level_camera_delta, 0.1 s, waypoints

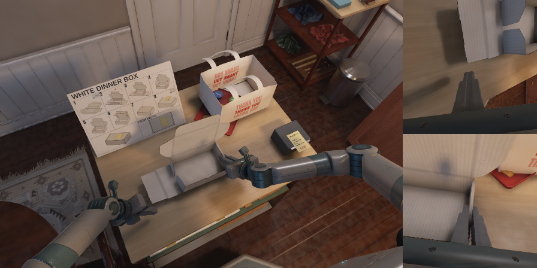R 133 1062 509, -41 70 59, 88 14 45, 6. L -138 1044 279, 44 87 23, 78 -49 39, 0. Base. Camera 1106, 3 86 51, 100 -4 0

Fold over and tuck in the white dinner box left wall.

R506505502491500517499 L487496529500500500503 B500500500
